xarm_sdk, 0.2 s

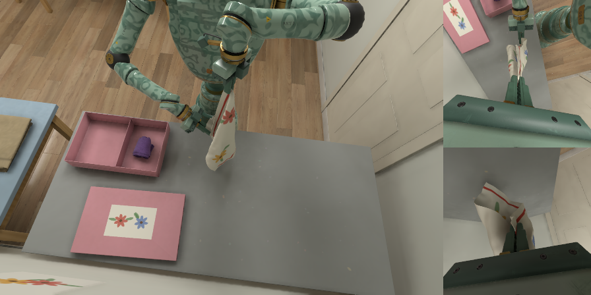R 383 18 200, 21 79 -57, -97 25 0, 2. L 413 80 541, 4 -1 -100, -86 52 -4, 3. Base. Camera 881 88 1112, -43 -1 -90, -12 99 5
right.set_servo_cartesian([383.1, 18.0, 200.2, -180.0, 55.2, -104.7])
right.set_gripper_position(15)
left.set_servo_cartesian([412.9, 79.8, 540.6, -177.7, 1.0, -121.1])
left.set_gripper_position(25)
base.move(0.0, 0.0, 0.0)

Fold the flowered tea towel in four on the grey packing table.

right.set_servo_cartesian([373.1, -6.2, 209.6, -180.3, 50.1, -103.5])
right.set_gripper_position(0)
left.set_servo_cartesian([402.1, 93.7, 539.2, -177.1, 1.2, -97.1])
left.set_gripper_position(39)
